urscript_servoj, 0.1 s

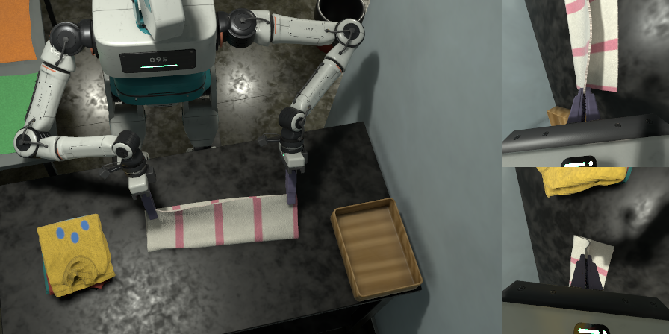R joints 52 28 -59 118 -139 94 157, 480 -55 84, 45 19 -87, -89 -1 -46, 3. L joints 77 86 -94 129 45 -52 -30, 474 356 83, 62 -1 -78, -78 -3 -62, 4. Torso joints 283. Base. Camera 1182 7 1882, -41 12 -90, 13 99 7
servoj([0.9040, 0.4853, -1.0382, 2.0633, -2.4340, 1.6430, 2.7445]) # right
rq_move(249) # right
servoj([1.3431, 1.4953, -1.6479, 2.2462, 0.7908, -0.9094, -0.5165]) # left
rq_move(246) # left
set_torso([0.283])
set_base([0.000, 0.000, 0.0000])

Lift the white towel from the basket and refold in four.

servoj([0.8702, 0.4951, -1.0691, 2.0903, -2.4924, 1.6255, 2.7626]) # right
rq_move(255) # right
servoj([1.2972, 1.5172, -1.6756, 2.2677, 0.6781, -0.8581, -0.4448]) # left
rq_move(242) # left
